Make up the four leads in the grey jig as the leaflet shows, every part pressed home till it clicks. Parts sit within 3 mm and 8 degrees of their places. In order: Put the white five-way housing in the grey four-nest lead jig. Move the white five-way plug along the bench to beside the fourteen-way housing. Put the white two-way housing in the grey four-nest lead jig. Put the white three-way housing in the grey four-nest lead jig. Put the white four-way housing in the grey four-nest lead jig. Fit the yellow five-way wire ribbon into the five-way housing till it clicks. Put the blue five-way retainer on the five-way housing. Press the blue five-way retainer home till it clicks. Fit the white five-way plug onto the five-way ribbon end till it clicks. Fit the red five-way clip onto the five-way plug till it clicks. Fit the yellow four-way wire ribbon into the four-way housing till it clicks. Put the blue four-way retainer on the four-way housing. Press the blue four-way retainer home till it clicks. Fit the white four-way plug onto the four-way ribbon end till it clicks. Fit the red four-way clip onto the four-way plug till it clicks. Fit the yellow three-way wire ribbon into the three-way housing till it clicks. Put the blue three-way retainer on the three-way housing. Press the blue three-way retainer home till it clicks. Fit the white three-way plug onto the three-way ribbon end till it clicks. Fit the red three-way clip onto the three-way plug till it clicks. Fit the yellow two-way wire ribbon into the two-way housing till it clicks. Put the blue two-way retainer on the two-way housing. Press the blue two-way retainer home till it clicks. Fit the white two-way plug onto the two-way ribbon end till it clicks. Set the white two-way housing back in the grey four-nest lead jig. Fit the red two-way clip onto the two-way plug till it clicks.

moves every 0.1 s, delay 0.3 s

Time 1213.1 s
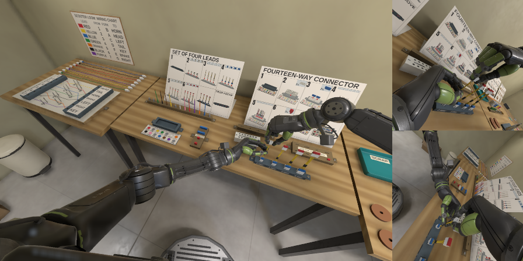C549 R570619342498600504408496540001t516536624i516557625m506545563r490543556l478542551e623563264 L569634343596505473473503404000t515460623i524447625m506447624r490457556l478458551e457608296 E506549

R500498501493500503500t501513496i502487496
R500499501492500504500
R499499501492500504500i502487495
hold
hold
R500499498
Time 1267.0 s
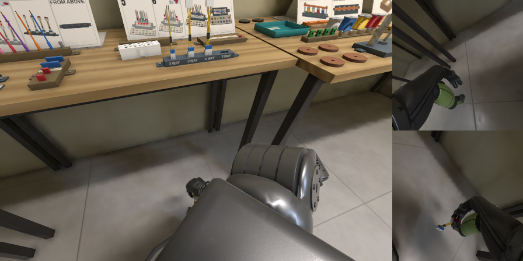C546 R492688325500600501435499576003t515536624i524554625m506554625r490543556l478542551e575603311 L388670221499600500562500422024t515473624i524434625m506434625r490460566l478461559e399576141 E446546

R500509542504510501500
R500508542504510501500
R500508542504510502500e486509504
R500508542504510502500e485510505
R499508542504510501500e483512503
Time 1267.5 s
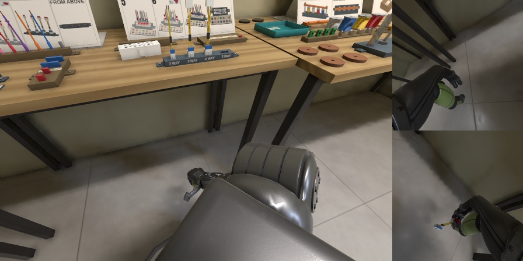C546 R492693346498600508448492585003t514536625i523554625m506554626r490543556l478542551e570608311 L388670221499600500562500422024t515473624i524434625m506434625r490460566l478461559e399576141 E446546

R499509542504510501500t502514495m500492495e480512502
R500508542504510502500e478512503
R500508542504510502500e477512504
R500509542505510501500e474512505
R500508542505510501500e470511505
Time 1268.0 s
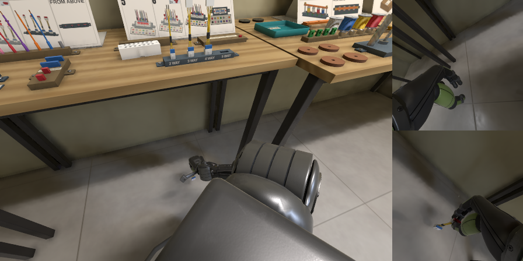C546 R492698369498599515465485593003t514535625i523554625m506553626r490543556l478542551e560614314 L388669221499600500562500422024t515473624i524434625m506434625r490460566l478461559e399576141 E446546

R500508541504510502500
R499508541504509502500
R499507537504508501500
R500506531503508501500
R500504519502505500500
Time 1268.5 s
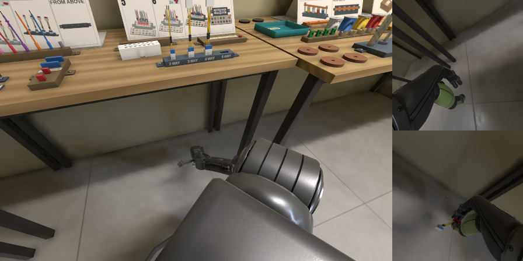C546 R492703393498597523484477596003t514535625i523554625m506553625r490543556l478542551e543619317 L388670221499600500562500422024t515473624i524434625m506434625r490460566l478461559e399576141 E446546

R500501507
R500499501501500500500
hold
hold
hold
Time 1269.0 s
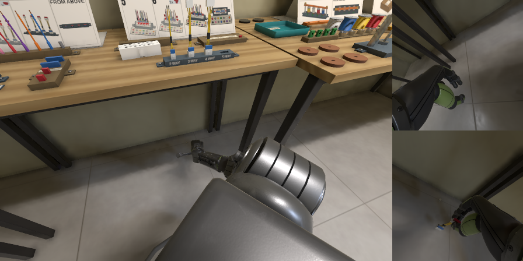C546 R496704404499596526491474596003t514535625i523554625m506553625r490543556l478542551e538619320 L395668219499600500563500422024t515473624i524434625m506434625r490460566l478461559e407574140 E446546

hold
Rt501515495i499494498m500494497 B505497500
B515490500
R500501501 B527482500
B538476500
B545472500
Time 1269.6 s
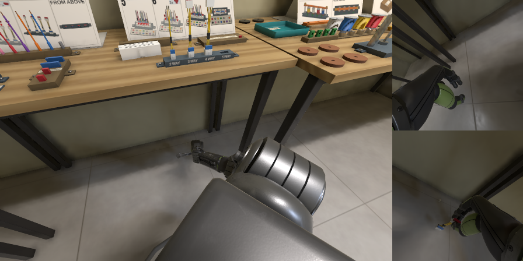C546 R491705405499596527492473596003t514535624i523554625m506554625r490543556l478542551e531620322 L388670222499600500562501422024t515473624i524434625m506434625r490460566l478461559e398576144 E446546

B547470500
B544471500
B537476500
B527483500
B514491500
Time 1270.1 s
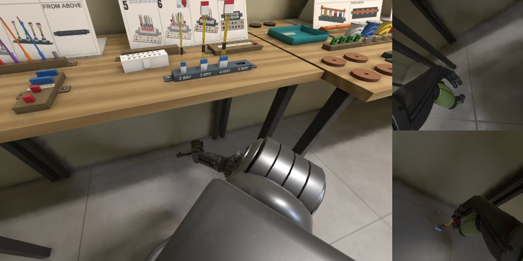C546 R494705404499596527491473596003t514536624i523554625m507554625r490543556l478542551e536620321 L393670220499600500563500422024t515473624i524434625m506434625r490460566l478461559e405576140 E446546

hold
hold
hold
hold
Rt502514495m499492496
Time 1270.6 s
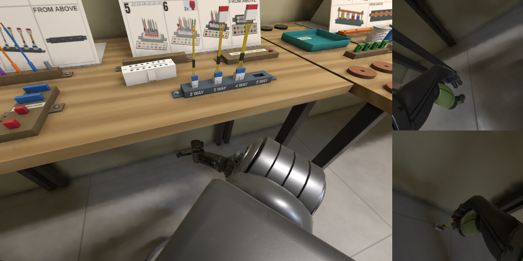C546 R496708399499596527492473596003t514536624i523554625m507554625r490543556l478542551e538622315 L393672216499600500562500422024t515473624i524434625m506434625r490460566l478461559e404578136 E446546

hold
hold
hold
B501499500
B508494500
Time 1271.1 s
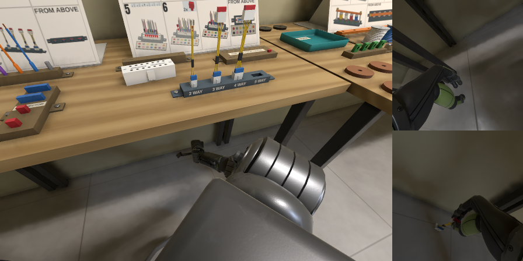C546 R495707401498596527490473596003t515536624i523554625m507554625r490543556l478542551e538622318 L395672216499600500564500423024t515473624i524434625m506434625r490460566l478461559e408578136 E446546

B517486500
B523482500
B519485500
hold
hold
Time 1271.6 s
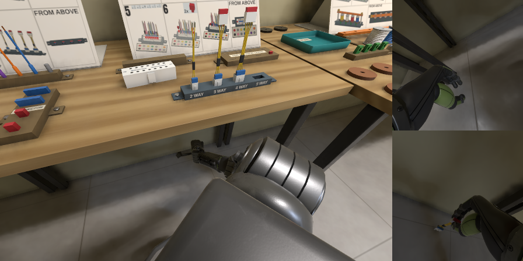C546 R495707403499596527492473596003t515536624i523554625m507554625r490543556l478542551e536623319 L392672220499600500562501422024t515473624i524434625m506434625r490460566l478461559e403578140 E446546

hold
hold
hold
hold
hold
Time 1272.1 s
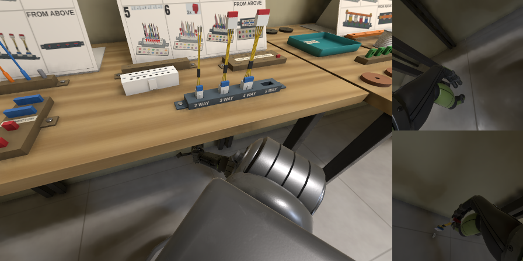C546 R491707401498596527491473596003t515536624i523554625m507554625r490543556l478542551e533622317 L389671216499600500563500422024t515473624i524434625m506434625r490460566l478461559e402577137 E446546

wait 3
R500502502
R500505504
R500508503
R500509502
R500508501
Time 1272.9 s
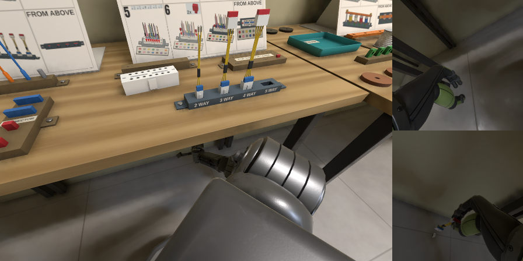C546 R491707401498596527491473596003t515536624i523554625m507554625r490543556l478542551e532622317 L389671216499600500563500422024t515473624i524434625m506434625r490460566l478461559e402577137 E446546

R500507500
R500507500
R500506500
hold
hold
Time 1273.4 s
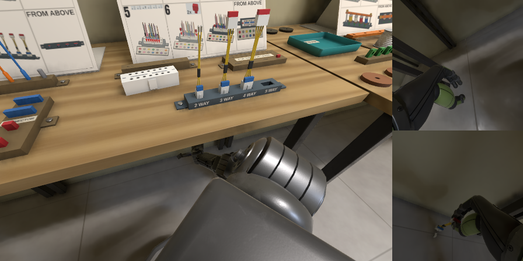C546 R491712402498596526491473596003t515536624i523554625m507554625r490543556l478542551e525621318 L390671216499600500563500422024t515473624i524434625m506434625r490460566l478461559e402577137 E446546

hold
R500500500
hold
hold
R500501499499500500500
R500501498498500500500
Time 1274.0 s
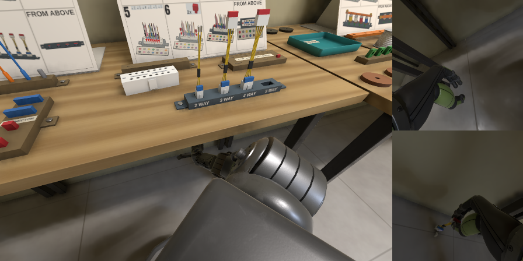C546 R491714402498596527491473596003t515536624i523554625m507554625r490543556l478542551e521621319 L390671216499600500563500422024t515473624i524434625m506434625r490460566l478461559e402577137 E446546

R500500498498500500500
R500500499498500500500
R500500499498500500500
R500499499497500499500
R501499498497500499500
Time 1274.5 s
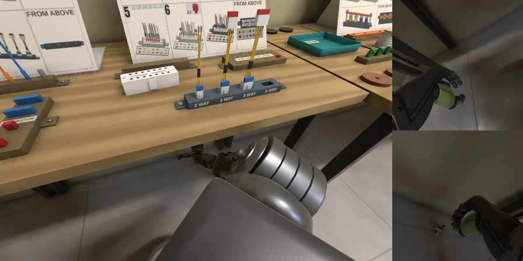C546 R491714401498597524491476597003t515536624i523554625m507554625r490543556l478542551e522621319 L390671216499600500563500422024t515473624i524434625m506434625r490460566l478461559e402577136 E446546

R500499498497500500500
R500499498497500500500
R500499498497500500500
R500499497498500500500
hold
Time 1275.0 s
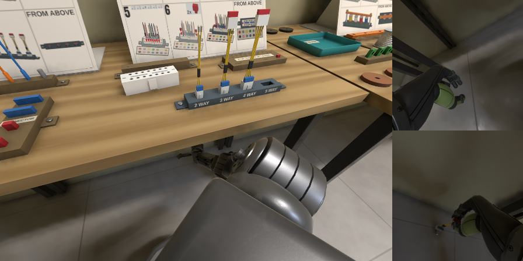C546 R491714400499598520491480598003t515536624i523554625m507554625r490543556l478542551e524621319 L389671216499600500563500422024t515473624i524434625m506434625r490460566l478461559e402577137 E446546

hold
hold
R500500500499500500500
R500500499498500500500
R500499498498500500500
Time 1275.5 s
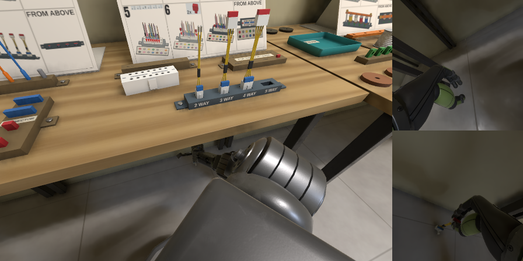C546 R491714399499599517491483598003t515536624i523554625m507554625r490543556l478542551e526621319 L389671216499600500563500422024t515473624i524434625m506434625r490460566l478461559e402577137 E446546

R500499498498500499500
R500499498498500499500
R500499497498500500500
R501500496497500500500
R500500497497500500500
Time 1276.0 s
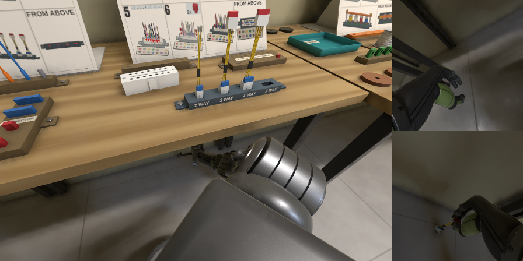C546 R491714398500599514491486599003t515536624i523554625m507554625r490543556l478542551e527621320 L389671216499600500563500422024t515473624i524434625m506434625r490460566l478461559e402577136 E446546

R500500497497500500500
R500500496497500500500
R500500496497500500500
R500499497497500500500
R501499497497500499500
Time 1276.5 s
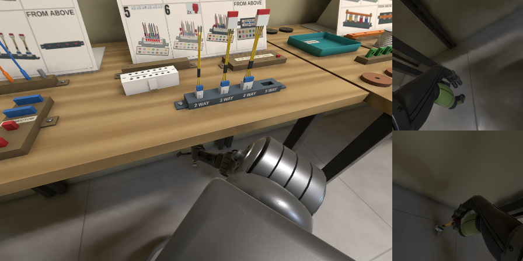C546 R491714397500600509491491599003t515536624i523554625m507554625r490543556l478542551e528620320 L389671216499600500563500422024t515473624i524434625m506434625r490460566l478461559e402577136 E446546

R500500497
R500500497498500500500
R500500498498500500500
hold
hold
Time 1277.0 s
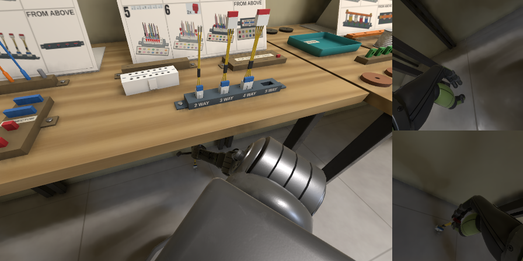C546 R491714395501600505491495599003t515536624i523554625m507554625r490543556l478542551e530620320 L389671216499600500563500422024t515473624i524434625m506434625r490460566l478461559e402577136 E446546

hold
B497503500
B487511500
B475520500
B466528500
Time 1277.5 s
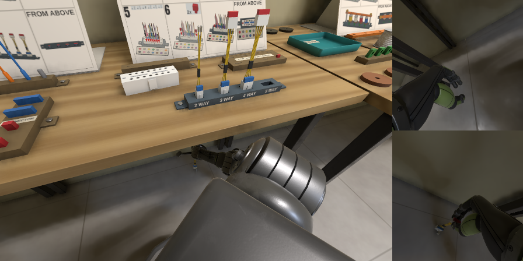C546 R491714394501600503491497600003t515536624i523554625m507554625r490543556l478542551e530620321 L389671216499600500563500422024t515473624i524434625m506434625r490460566l478461559e402577136 E446546

B464530500
B468527500
R499500500 B477519500
hold
R500502501499500500500
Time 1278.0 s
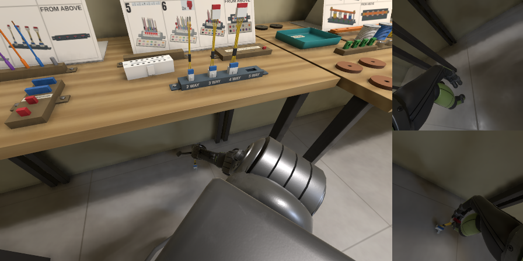C546 R496711395501600503492497600003t515536624i523554625m507554625r490543556l478542551e534618321 L393669218499600500562501422024t515473624i524434625m506434625r490460566l478461559e404575138 E446546

R500503501
hold
hold
hold
hold
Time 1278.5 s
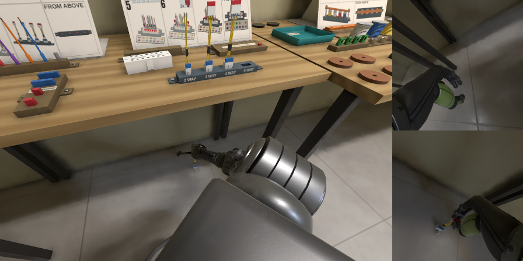C545 R498712397501600503492498600003t515536624i523554625m507554625r490543556l478542551e536617323 L394669221499600500562500422024t515473624i524434625m506434625r490460566l478461559e405575141 E446546

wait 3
B497503500
B488511500
B476521500
B467529500
B463532500
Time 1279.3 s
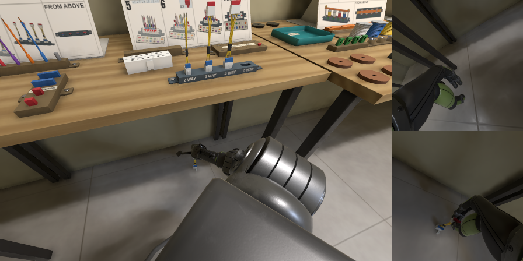C546 R497712395501600502492498600003t515536624i523554625m507554625r490543556l478542551e536617321 L394669219499600500562500422024t515473624i524434625m506434625r490460566l478461559e405575139 E446546

B466530500
B474523500
B486513500
hold
hold
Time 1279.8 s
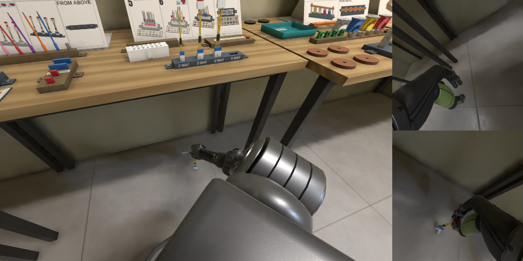C546 R497711395501600503491497600003t515536624i523554625m507554625r490543556l478542551e536618321 L395669217499600500563501422024t515473624i524434625m506434625r490460566l478461559e407575137 E446546

hold
hold
hold
hold
hold
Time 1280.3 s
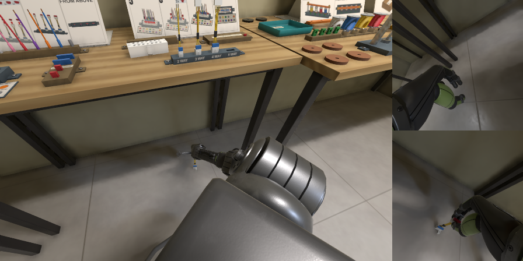C546 R492709394501600503491498600003t515536624i523554625m507554625r490543556l478542551e532615321 L390666217499600500563500422024t515473624i524434625m506434625r490460566l478461559e402573137 E446546

Rt502514496i499495498
hold
hold
hold
hold
B497503500
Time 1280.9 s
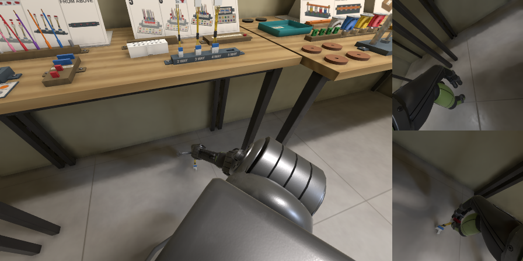C546 R492709394501600503491497600003t515536625i523554625m507554625r490543556l478542551e532615321 L390666217499600500563500422024t515473624i524434625m506434625r490460566l478461559e402573138 E446546

B488511500
B476521500
B467530500
B463533500
B466530501
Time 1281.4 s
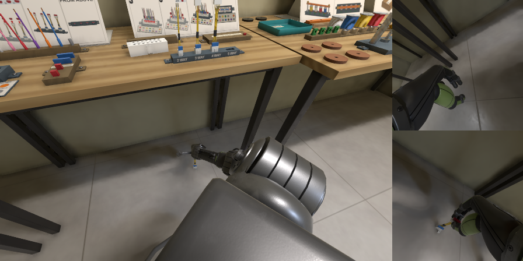C546 R499714399501600502490498599003t515536625i523555625m507554625r490543556l478542551e539619326 L399671221500600499564500423024t515473624i524434625m506434625r490460566l478461559e411577141 E446546

B474523501
B486513500
hold
hold
hold
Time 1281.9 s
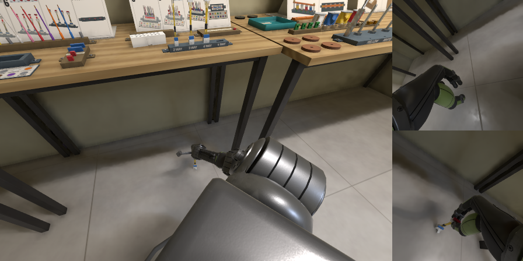C546 R497712394501600503492497600003t515536625i523555625m507554625r490543556l478542551e536618321 L393670218499600500562501422024t515473624i524434625m506434625r490460566l478461559e405576138 E446546

hold
hold
hold
hold
hold
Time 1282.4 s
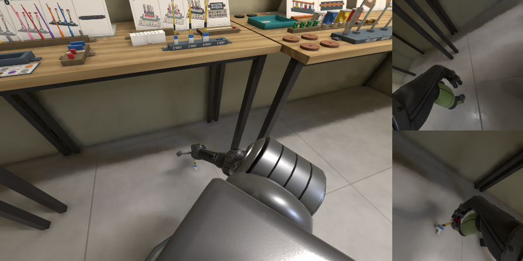C546 R497713395501600503492497600003t515536625i523555625m507554625r490543556l478542551e536618321 L393670219499600500562500422024t515473624i524434625m506434625r490460566l478461559e405576139 E446546

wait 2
Lt500501500i500498500m500500499
Lt500509501i499488502m500508494
Lt500523502i496475502m499521476
Lt500530501i493471500m500522461
Lt500530497i493474496m500512461
Li495485496m501502478
Rt500513496 Lm501501491
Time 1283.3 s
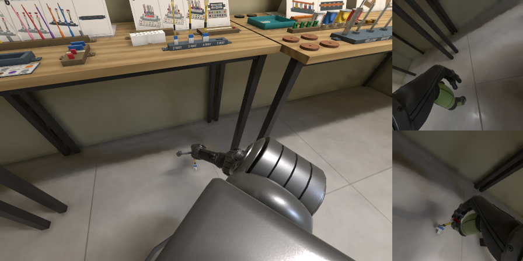C546 R497713395501600503492497600003t515536625i523555625m507554625r490543556l478542551e536618321 L393670219499600500562500422035t515482626i523421628m506445616r490460566l478461559e404576139 E446546

Lm500500495
Lm500499496
hold
R499497501 L500504497500497500500t500484502i500511502
R499493503 L500513492500492500500
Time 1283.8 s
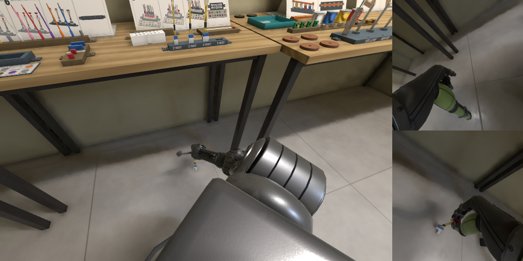C546 R497713395501600503492497600003t515536625i523554625m507554625r490543556l478542551e535618321 L393670219499600500562500422071t515512623i515395624m506457575r490460566l478461559e404576139 E446546

R500488504 L500521488500487500500t500486501i500514501
R500483501 L500526485500484500500t500491500i500511500
R499479496 L500527484500483500500t500491499i500510499
R499476492500498500500 L500528483500483500500t500490499i500510499
R496476483499496500500 L500528484500483500500t500490500i500512500
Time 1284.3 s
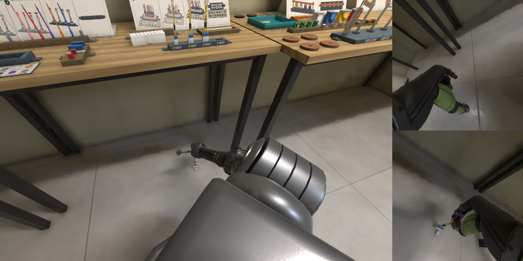C546 R497710396501600503492497600003t515536625i523554625m507554625r490543556l478542551e537618322 L393675216499600500570500429050t515497625i515407626m506456574r490460566l478461559e406579139 E446546

R491477472499493500500 L500528484500483500500t500490500i500512500
R488478465499490500500 L500527483500483500500t500491500i500511500e505518508
R487478462499489500500 L500527483499482500500t500492500i500505500
R487478462499489500500e522490498 L500527484499482500500t500498500i499504500
R487478462499490499500e519489499 L501528484500483500500t500497500
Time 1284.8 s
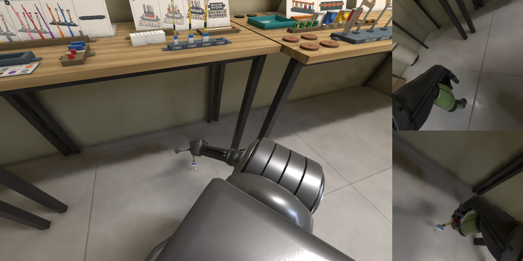C546 R494696387500600503484497599003t515536625i523554625m507554625r490543556l478542551e555614320 L393692206500600501591500458024t515481624i515427625m506456574r490460566l478461559e410591142 E446546

R487478462499490499500 L500528484500483500500t500497499i500504499l501500500
R487478462499489500500 L500527484499483500500t500498500i500501500
R487478462499489500500 L500527483499483500500t501496499i501505499
R487478463499490500500 L500527484500483500500t501492498i501509498m500500497r500500497l500500498
R487477463499490500500 L500527484500483500500t500499500i500501500m500500501r499500500l500501500
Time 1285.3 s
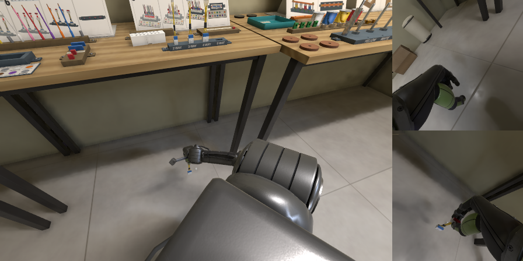C546 R487684366501600502465498594003t515536625i523554625m507554625r490543556l478542551e565610318 L393708197500600501600500490014t515474624i515433625m506456574r490460566l479461560e415602147 E446546

R487478462499489499500 L499526485499484500500t499503501i499496501m500500501r500500501l500500501
R487478463499489499500e503496504 L500523487499486500500l500500501
R488478464499490500500e501497504 L500519489500488500500
R489480468499491500500 L500513492500491501500t500501500
R491484473499493499500
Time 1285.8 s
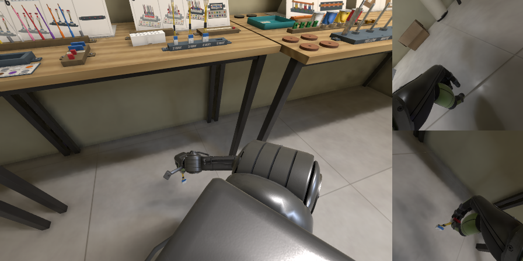C546 R480671345500600502447499585003t515536625i523554625m507554625r490543556l478542551e569607318 L393723188500600500598500522012t515472624i515434625m506456574r490460566l479461560e422612153 E446546

R494489482499495500500
R497496492
hold
hold
hold
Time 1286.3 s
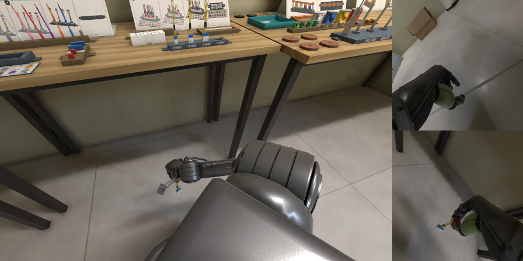C546 R476662331500600501436499577003t515536625i523554625m507554625r490543556l478542551e568608318 L393727185499600501595501532014t515473624i515433625m506456574r490460566l479461560e424614155 E446546

hold
hold
R499500501 L499501500
hold
L500500501
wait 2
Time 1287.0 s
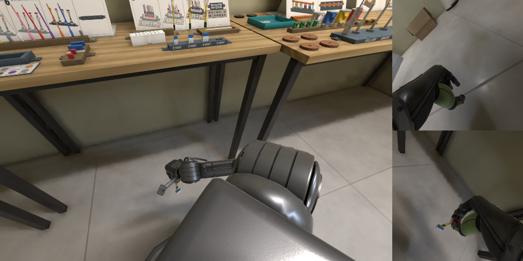C546 R476662331500600501436499577003t515536625i523554625m507554625r490543556l478542551e568608318 L392727185499600500595501532014t515473624i515433625m506456574r490460566l479461560e424614155 E446546

hold
B501500496
B503499488
B505499479
B506499470
B508499462
B510498455
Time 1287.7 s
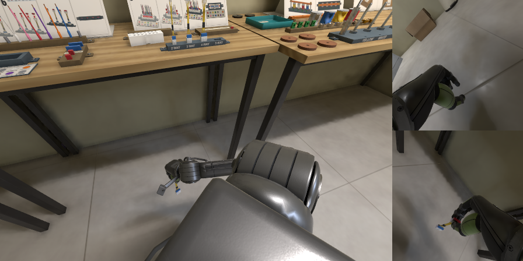C546 R476662332500600501437499578003t515536625i523554625m507554625r490543556l478542551e568608318 L392727186499600501595501531014t515473624i515433625m506456574r490460566l479461560e423615156 E446546

B511498448
B512498441
B514497435
B515497430
B516497426
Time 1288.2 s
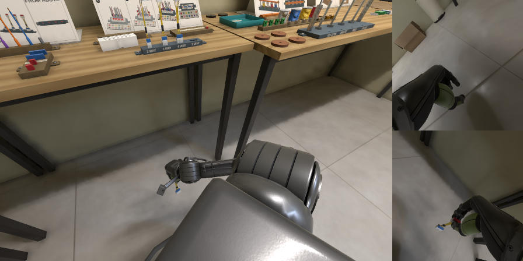C546 R480660331500600501438499578003t515536625i523554625m507554625r490543556l478542551e572605317 L395724187499600501595501530014t515473624i515433625m506456574r490460566l479461560e425612156 E446546

B516496423
B517496421
B517496419
B517496418
B517496418
